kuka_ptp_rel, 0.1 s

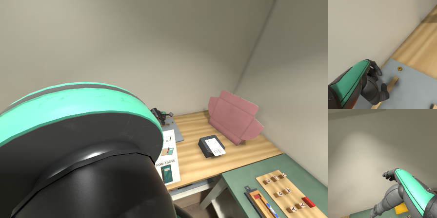R joints 81 110 -34 117 94 -62 75, 382 -428 720, 67 43 -60, 67 -71 24, 96, tips 15 -12 123, 21 106 124, 4 106 125, -13 107 122, -28 104 102. L joints -4 57 -12 64 32 -26 59, 405 633 36, 16 -4 -99, -66 -75 -7, 14, tips 18 -27 107, 17 -67 108, 7 -44 74, -10 -40 66, -21 -39 59. Torso joints 422. Base. Head 58 38. Camera 50 72 694, 41 67 -62, 85 -53 -1

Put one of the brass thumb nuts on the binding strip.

R: PTP_REL {A1 0.03, A2 0.02, A3 0.15, A4 0.16, A5 -0.01, A6 -0.12, A7 0.14}
L: PTP_REL {A1 0.01, A2 0.03, A3 -0.06, A4 -0.14, A5 0.21, A6 0.16, A7 -0.13}
L: GRIP(13.4)
SET_base({forward 11.2, left -3.5, turn_left -0.28})
